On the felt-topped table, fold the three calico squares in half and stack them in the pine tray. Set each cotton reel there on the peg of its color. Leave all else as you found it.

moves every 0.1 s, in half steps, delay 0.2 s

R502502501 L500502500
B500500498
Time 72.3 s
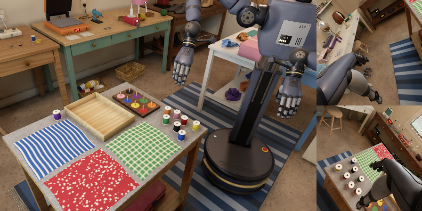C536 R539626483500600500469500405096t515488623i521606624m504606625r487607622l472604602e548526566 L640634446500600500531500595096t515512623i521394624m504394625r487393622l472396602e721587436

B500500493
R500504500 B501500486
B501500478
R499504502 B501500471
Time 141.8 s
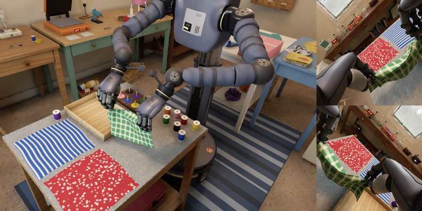C536 R458643441496599490455490411000t516545622i521557625m504556624r488553621l473555609e455605547 L493643414491599494575510565000t516466624i524452625m505452626r487453622l472452610e597589432

R447502529499500502500 L444502530498500501500
R442500530498500501500 L442502530
R442500530498500501500 L442502532
R444502530 L442500532499500502500
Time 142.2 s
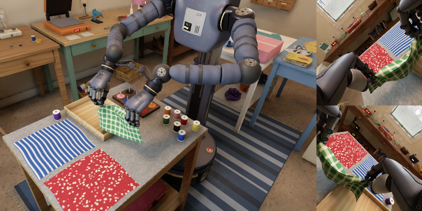C536 R446643447495599489455488411000t516545622i521557625m504556624r488553621l473555609e450604554 L481643420490599493575513565000t516466624i524452625m505452626r487453622l472452610e585590434

R444502532498500501500 L441500534e444496514
R444502532 L444502532498500501500
R444500532e479484532 L444502532
R444500530499500502500e481482530 L444502530498500501500
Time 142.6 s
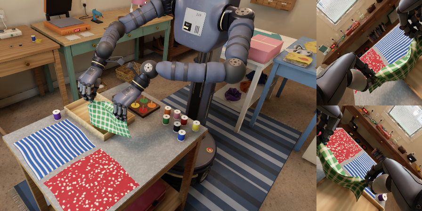C536 R434643454494599488455486412000t515545622i521557625m504556624r488553621l473555609e446603562 L469643427489599492575513565000t516466624i524452625m505452626r487453622l472452610e573592437

R445502529 L445502529
R447508527498500501500 L447506527498500501500
R449512528 L449512528
R454518525 L454518525498500501500
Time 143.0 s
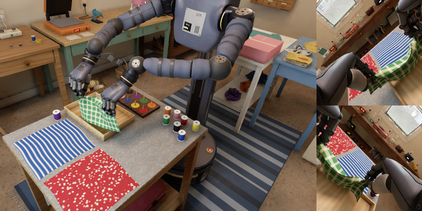C536 R422643460493599487456485412000t515545622i521557625m504556624r488553621l473555609e443601568 L457643433488599491575515565000t516466624i524452625m505452626r487453622l472452610e561592442

R461522521 L461520521
R469522516498500501500 L469522516499500502500
R472518513 L473522515499500502500
R478516511 L478518513
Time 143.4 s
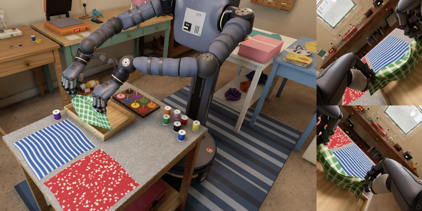C536 R412646466493599486456484412000t515545622i521557625m504556624r488553621l473555609e442601573 L447646439488599490575516564000t516466624i524452625m505452626r487453622l472452610e551594449

R483514508 L483512508e485494510
R490508506 L491506504e491492504
R498504501 L498502501499500502500e499492498
Le501494496
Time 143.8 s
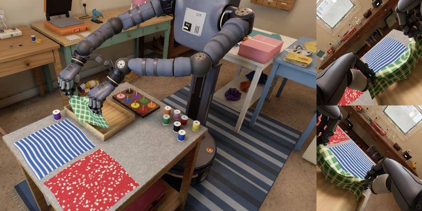C536 R407649468492599485456483412000t515545622i521557625m504556624r488553621l473555609e442602574 L442649441487599489575517564000t516466624i524452625m505452626r487453622l472452610e546596454

hold
hold
hold
hold
